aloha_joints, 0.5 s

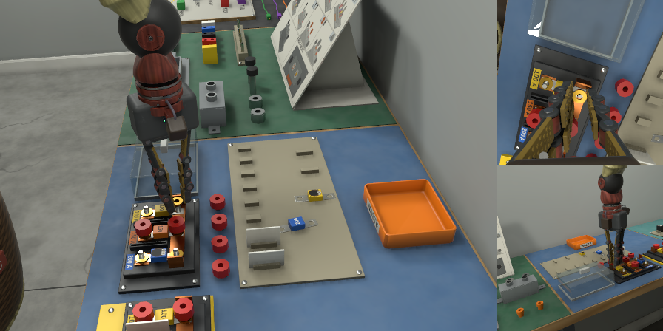R joints -18 9 44 103 0 24 -105, 458 142 56, 0 0 -100, 84 54 0, 18. Torso joints 302. Camera 696 -511 583, -15 81 -57, 99 15 -4
[-0.318, 0.156, 0.768, 1.796, 0.006, 0.416, -1.830, 0.13, 0.302]

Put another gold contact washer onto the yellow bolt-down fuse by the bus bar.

[-0.317, 0.162, 0.768, 1.791, 0.006, 0.416, -1.830, 0.11, 0.302]
